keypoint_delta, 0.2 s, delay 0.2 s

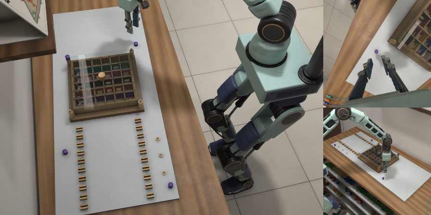R -121 1104 1145, -2 100 2, -51 0 -86, 34. Base. Camera 1231, 0 83 55, 100 0 0

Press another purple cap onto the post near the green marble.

R509554507507500497504501499 B500500500
